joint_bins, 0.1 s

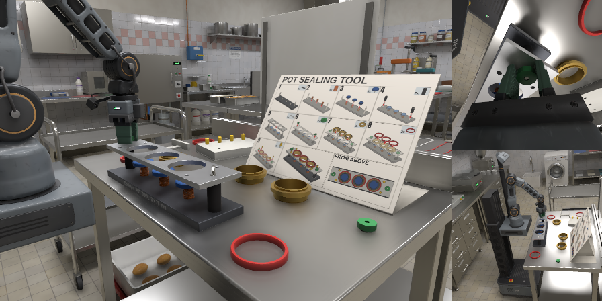R joints -12 -3 141 0 42 -126, 325 55 104, -1 0 -100, 68 74 -1, 31. Torso joints 519. Base. Camera 24 -754 273, 60 76 -24, 78 -62 -1

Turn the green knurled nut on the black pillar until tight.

128 128 128 128 128 170 64 128 128 128 128
